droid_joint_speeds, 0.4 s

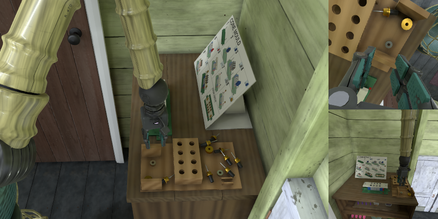R joints 135 7 -24 134 -99 12 46, 466 -406 953, -1 0 -100, -52 86 1, 41. Torso joints 766. Base. Camera -162 -662 1852, 63 22 -74, 33 -94 0

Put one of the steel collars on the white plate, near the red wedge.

[-0.33, -0.09, -0.13, 0.06, 1.14, 0.31, -1.14, 0.64, -0.002, 0.000, 0.000, 0.002]
